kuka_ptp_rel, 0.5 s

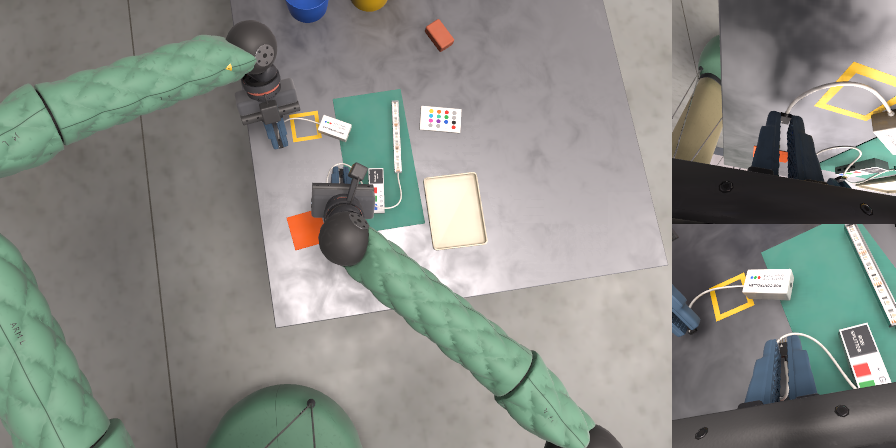R joints 85 -4 -90 92 -131 63 62, 692 449 57, 47 51 -72, 70 -71 -5, 9. L joints -42 112 22 93 -42 80 -117, 657 589 32, -27 -48 -83, 87 -49 0, 9. Torso joints 562. Camera 517 290 1036, 10 10 -99, 71 -70 0

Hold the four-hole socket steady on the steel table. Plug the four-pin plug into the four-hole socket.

R: PTP_REL {A1 -1.90, A2 -1.97, A3 -2.02, A4 -1.20, A5 -1.53, A6 -14.81, A7 -12.24}
R: GRIP(0.4)
L: PTP_REL {A1 1.36, A2 -1.17, A3 -0.60, A4 0.59, A5 1.85, A6 -2.55, A7 6.22}
L: GRIP(0.0)
SET_torso({t1 -3.6})
